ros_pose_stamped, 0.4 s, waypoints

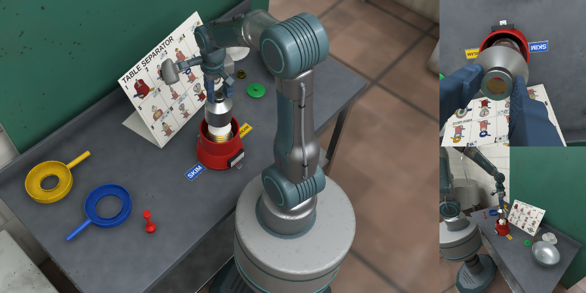R 375 -185 307, 1 0 -100, 61 80 1, 39. Base. Camera -122 645 1442, 28 -49 -82, -87 -49 0
pose: {position: {x: 0.3755, y: -0.1852, z: 0.3069}, orientation: {x: 0.320, y: 0.947, z: 0.004, w: 0.005}}
gripper: {position: 0.0386}
base: {forward: 0.0000, left: 0.0000, turn_left: 0.000}

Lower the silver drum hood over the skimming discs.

pose: {position: {x: 0.3744, y: -0.1871, z: 0.2465}, orientation: {x: 0.320, y: 0.947, z: 0.000, w: 0.006}}
gripper: {position: 0.0278}
